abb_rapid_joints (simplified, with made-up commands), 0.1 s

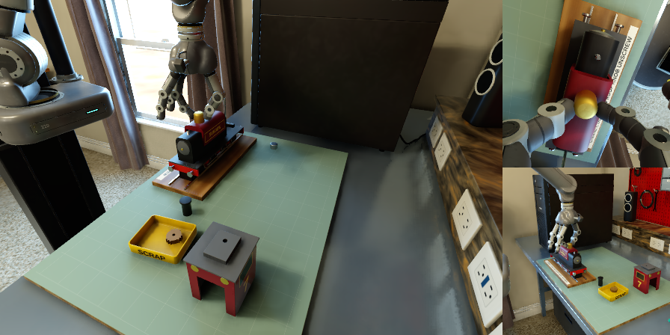R joints -55 14 -30 115 -7 61 162, 464 218 189, 0 0 -100, -93 -38 0, 21, tips 0 -24 176, 30 94 176, 0 20 177, -30 94 176. Torso joints 772. Base. Camera 938 -274 456, -44 71 -55, 84 54 2
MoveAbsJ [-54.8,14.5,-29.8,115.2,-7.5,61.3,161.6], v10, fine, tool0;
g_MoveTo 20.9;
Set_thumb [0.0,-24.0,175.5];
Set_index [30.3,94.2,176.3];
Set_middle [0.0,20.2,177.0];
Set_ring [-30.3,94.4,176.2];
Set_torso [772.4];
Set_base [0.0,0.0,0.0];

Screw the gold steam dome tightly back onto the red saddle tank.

MoveAbsJ [-54.6,14.4,-30.0,115.4,-7.6,61.2,161.4], v30, fine, tool0;
g_MoveTo 8.1;
Set_thumb [0.0,-25.0,175.5];
Set_index [30.3,94.3,176.2];
Set_middle [0.0,21.2,177.0];
Set_ring [-30.3,94.3,176.2];
Set_base [0.1,0.0,0.0];
